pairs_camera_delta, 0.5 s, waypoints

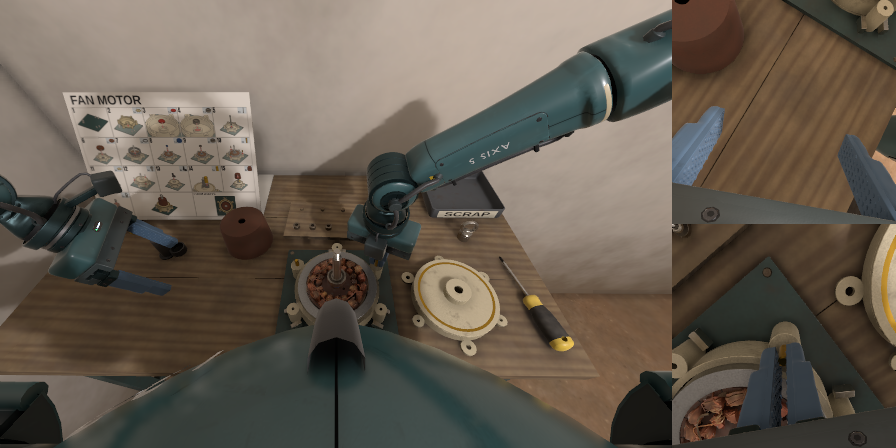R 83 69 494, 5 59 81, 90 32 -29, 6. L -289 66 419, 49 47 74, 30 70 -64, 88. Base. Head 0 49. Camera 490, 0 -66 -75

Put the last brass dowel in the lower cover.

R: position x=+1 y=+10 z=+11 rotation rx=-0.2 ry=+0.1 rz=+0.0 grip=-6 | L: position x=+0 y=+0 z=+0 | base forward=+0 left=+0 turn_left=+0.0
